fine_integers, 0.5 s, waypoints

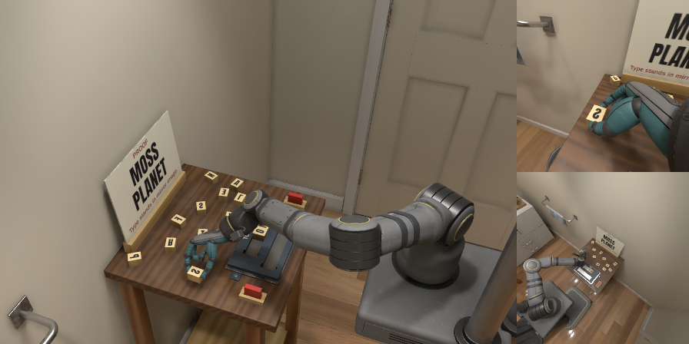R 556 173 46, 5 64 -77, 100 -7 0, 16, tips 13 19 104, 13 58 105, 5 36 56. Base. Camera 158 845 1021, 26 -71 -66, -94 -35 1
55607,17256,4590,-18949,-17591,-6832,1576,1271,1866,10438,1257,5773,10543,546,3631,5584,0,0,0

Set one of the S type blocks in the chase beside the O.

50265,7739,6804,-18482,-17317,-5714,133,1392,3541,10030,1482,4188,10113,547,3731,5267,3,15,2
